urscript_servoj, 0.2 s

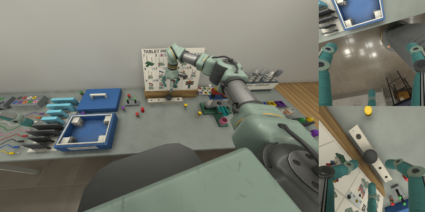R joints 82 32 -86 61 -129 105 73, 623 -280 176, -1 0 -100, -21 98 0, 61, tips 0 -39 146, 33 19 146, -33 19 147. L joints 131 67 -95 122 -111 139 -83, 329 330 451, 0 0 -100, 0 -100 0, 142, tips 0 82 147, 71 -41 147, -71 -41 147. Torso joints 471. Base. Camera 99 -24 681, 59 -20 -78, -31 -95 0
servoj([1.4316, 0.5637, -1.4927, 1.0649, -2.2568, 1.8410, 1.2733]) # right
rq_move(145) # right
set_thumb([0.000, -0.039, 0.146]) # right
set_index([0.033, 0.019, 0.146]) # right
set_middle([-0.033, 0.019, 0.147]) # right
servoj([2.2892, 1.1670, -1.6629, 2.1340, -1.9381, 2.4185, -1.4474]) # left
rq_move(0) # left
set_thumb([0.000, 0.082, 0.147]) # left
set_index([0.071, -0.041, 0.147]) # left
set_middle([-0.071, -0.041, 0.147]) # left
set_torso([0.471])
set_base([0.000, 0.000, 0.0000])

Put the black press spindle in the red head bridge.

servoj([1.3612, 0.5311, -1.4877, 0.9813, -2.2412, 1.7372, 1.1596]) # right
rq_move(143) # right
set_thumb([0.000, -0.040, 0.146]) # right
set_index([0.034, 0.019, 0.146]) # right
set_middle([-0.034, 0.020, 0.146]) # right
servoj([2.2900, 1.1675, -1.6623, 2.1356, -1.9374, 2.4194, -1.4467]) # left
set_base([0.000, 0.000, -0.0003])
